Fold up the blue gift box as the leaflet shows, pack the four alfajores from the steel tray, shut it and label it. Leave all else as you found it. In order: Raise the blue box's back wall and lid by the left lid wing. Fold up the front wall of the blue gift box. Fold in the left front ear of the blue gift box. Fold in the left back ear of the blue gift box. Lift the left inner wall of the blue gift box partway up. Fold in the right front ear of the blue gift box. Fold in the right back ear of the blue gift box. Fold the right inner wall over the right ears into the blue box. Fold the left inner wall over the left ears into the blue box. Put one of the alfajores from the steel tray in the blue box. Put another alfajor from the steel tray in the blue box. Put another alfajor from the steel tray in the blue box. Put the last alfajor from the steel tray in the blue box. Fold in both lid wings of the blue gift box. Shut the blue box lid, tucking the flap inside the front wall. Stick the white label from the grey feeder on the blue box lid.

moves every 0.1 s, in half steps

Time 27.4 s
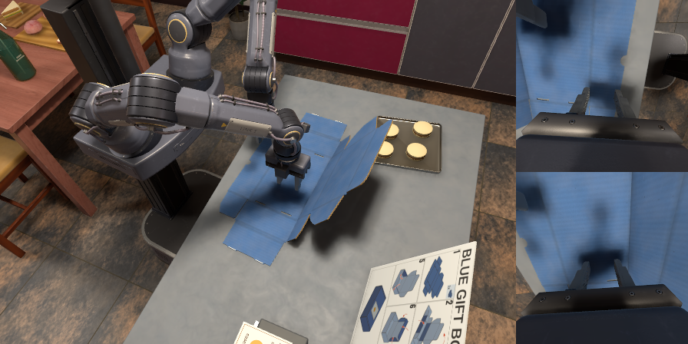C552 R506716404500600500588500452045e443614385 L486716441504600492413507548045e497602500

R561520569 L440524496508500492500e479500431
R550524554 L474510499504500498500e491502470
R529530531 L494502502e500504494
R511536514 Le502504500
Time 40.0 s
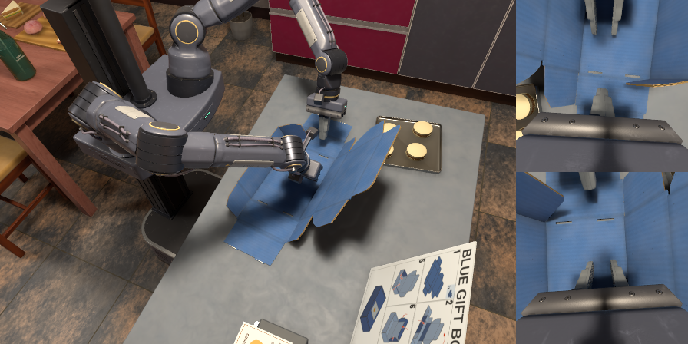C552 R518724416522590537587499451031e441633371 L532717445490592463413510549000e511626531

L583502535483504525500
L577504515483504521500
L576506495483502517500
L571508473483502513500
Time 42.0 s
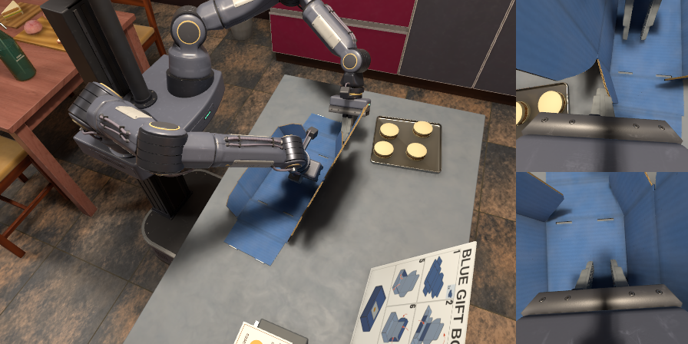C552 R518724416522590537587500451031e441633371 L547716441488583446413517546000e514637533

L436498505519498483500
L440498496525498485500
L445496482526498491500
L451496470524498493500
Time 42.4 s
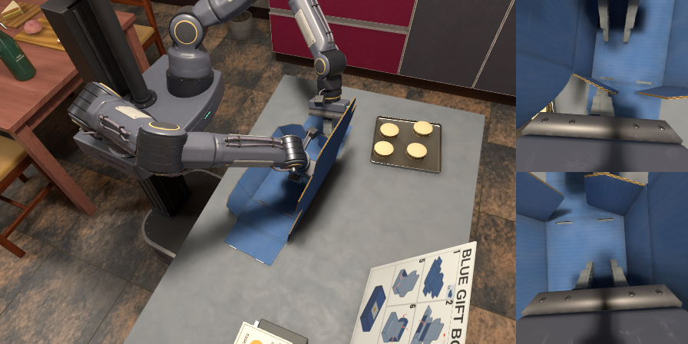C552 R518724416522590537587499451031e441633371 L534715440498592461414519547000e510620524

L458498458520500497500
L466498449514500501500
L486498439506500502500
L502500440
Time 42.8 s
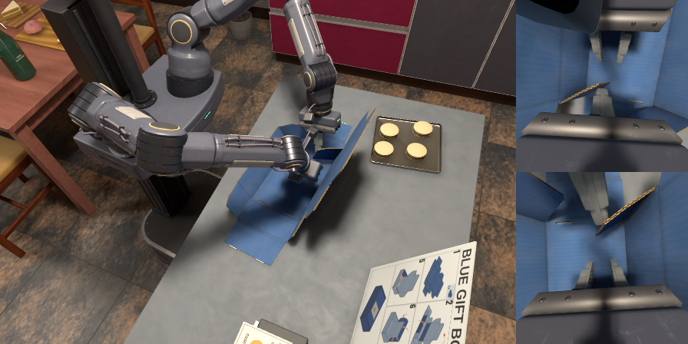C552 R518724416522590537587499451031e441633371 L528715429499596471414514549000e508617509

R492518500 L502502450500502504500e511532466
R490512500 L487504467500502508500
R482488493 L458506490499502518500
R475466485498498502514 L433504511499504526500
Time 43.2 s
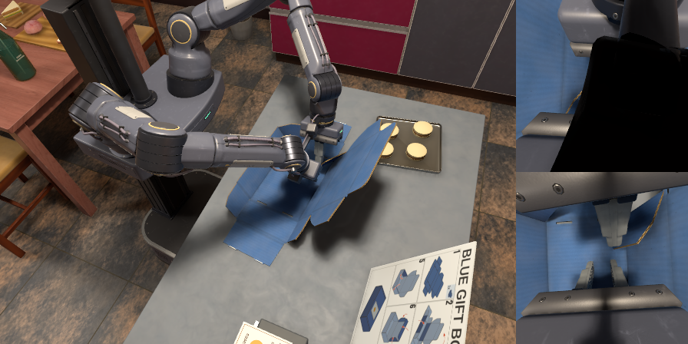C552 R517724416521591537587500451030e440632371 L525716422492595471414508550000e510623505

R463466480494502502500 L445482522503498520500
R449490478490504506500 L475456527508488508500
R455512482490504506500 L495432530514478501500
R470524489492502506500 L508422538518470499500
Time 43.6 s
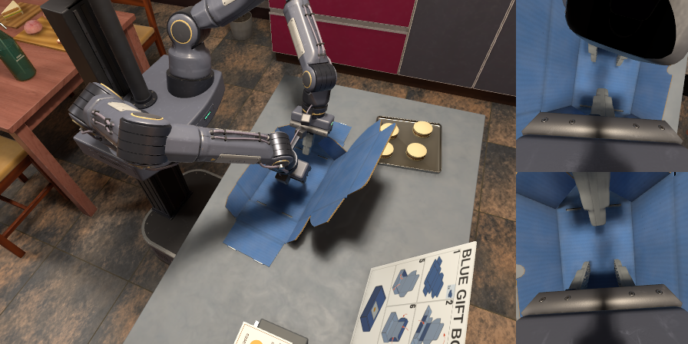C552 R509720412519593532586500449045e435624369 L518710426484595474411498545000e508616509

R486524497 L518438547516466501500
R496518500 L524464553514468503500
R498518502 L532478559512466502500
R498518500 L533486563510466502534
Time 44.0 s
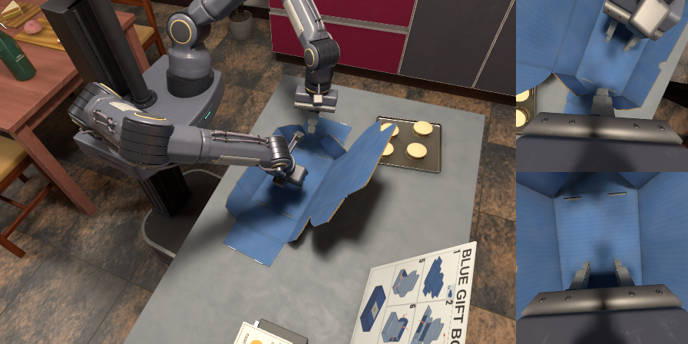C552 R507724411518594530586500449045e436625370 L523698438490598482402493518000e502606513

R498524500 L532494559508466502500
R498526500 L532498553508464504500
R498528500 L530502547508464504500e497498520
L526506543506466504500
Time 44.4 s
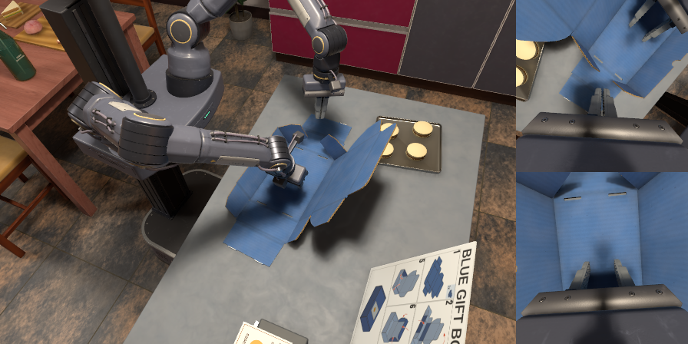C552 R507724411518594530586500449045e436625370 L530697450491599486401490490010e500603519

L524510539504466504500
L523512537506464504500
L521512535506464502500
L521514533504464502500
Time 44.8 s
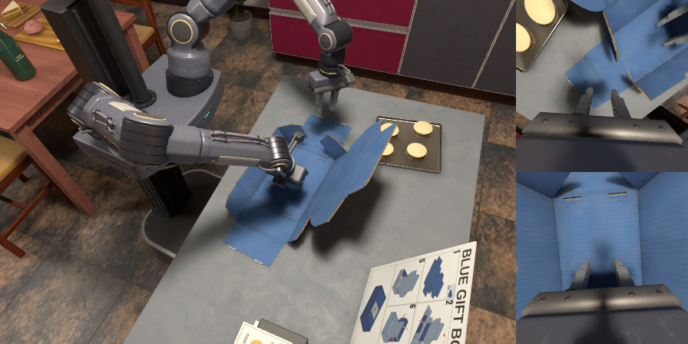C552 R507724411518594530586500449045e436625370 L535700459492599487408488464034e500603521

L519516531504466504500
L517520529504464504500
L515524527504464502500
L515530527506464502500
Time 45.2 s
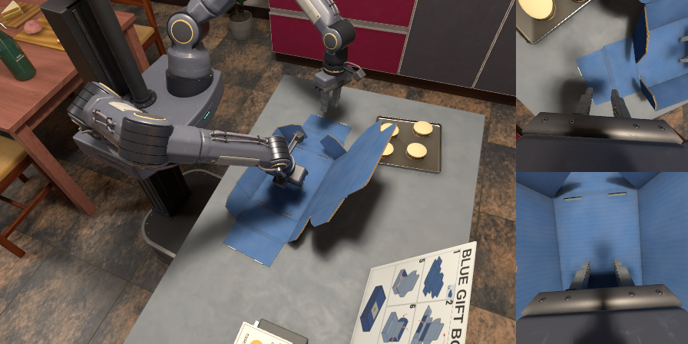C552 R507724411518594530586500449045e436625370 L538704464493599488419487442034e500604522

L513540523506466502500
L513550521504466502500
L511556518504464502500
L511556518504466502500
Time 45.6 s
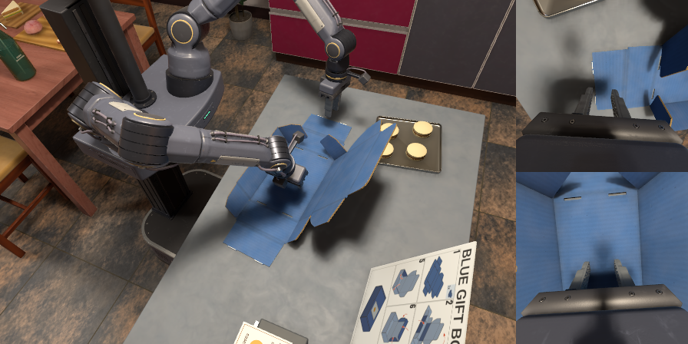C552 R507724411518594530586500449045e436625370 L542714469494599489438488423034e503608519

L508538510504478500500
L502518504502490500500
L500502500
hold
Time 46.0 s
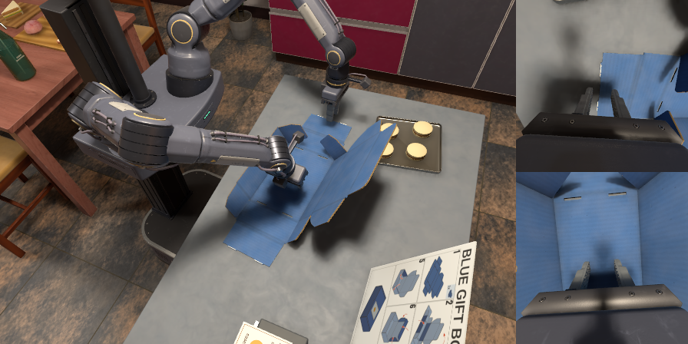C552 R507724411518594530586500449045e436625370 L543721471495599491449489414034e505610518

hold
hold
R498526500 L494514492502500498500
L491528486504500498500
